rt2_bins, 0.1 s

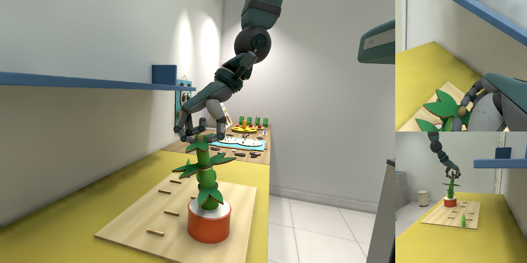R 556 87 212, -6 25 -97, 97 -22 -12, 15, tips 17 26 107, 17 66 108, 6 45 66. Camera 563 521 324, 0 -98 -19, -100 -1 4

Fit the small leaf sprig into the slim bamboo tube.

0 128 128 128 128 128 128 222 128 127 129 127 130 128 128 128 128
